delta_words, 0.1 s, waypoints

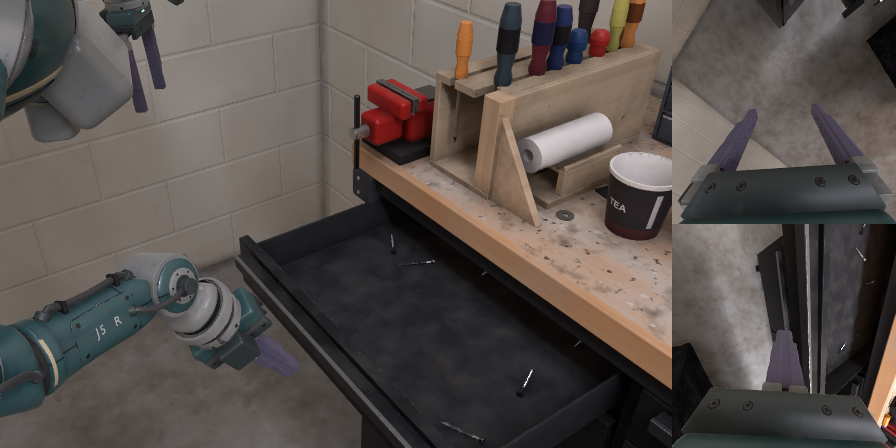R -64 595 577, 46 82 34, 79 -56 27, 0. L -299 436 1013, 8 100 -1, -10 0 -100, 80. Camera 652, 0 56 83, 100 1 0

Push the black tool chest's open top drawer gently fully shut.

R right 10 away 5 tipleft 1 open 1 L right 0
